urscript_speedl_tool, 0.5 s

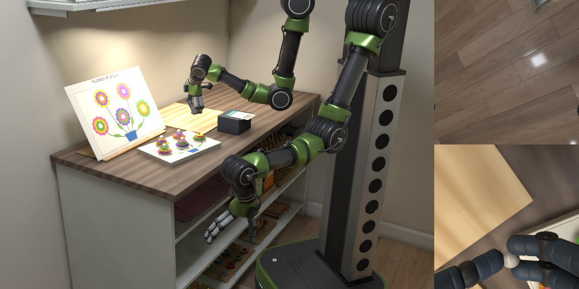R -93 643 1892, 0 100 1, 47 1 -88, 3, tips 0 -10 129, 12 9 130, -12 10 130. L 47 773 1137, -34 94 -1, 86 31 40, 126, tips 0 75 145, 12 -74 147, -12 -74 147. Base. Camera 1538, 0 39 92, 100 -1 0

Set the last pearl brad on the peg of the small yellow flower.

speedl(in_tool([-0.061, 0.174, 0.004, 0.00, 0.00, 0.00]), a=5) # right
rq_move(255) # right
set_thumb([0.000, 0.000, 0.000]) # right
set_index([0.000, 0.000, 0.000]) # right
set_middle([0.000, 0.000, 0.000]) # right
speedl(in_tool([-0.001, 0.000, 0.000, 0.00, 0.00, 0.00]), a=5) # left
rq_move(0) # left
set_thumb([0.000, 0.000, 0.000]) # left
set_index([0.000, 0.000, 0.000]) # left
set_middle([0.000, 0.000, 0.000]) # left
set_base([0.000, 0.000, 0.000])
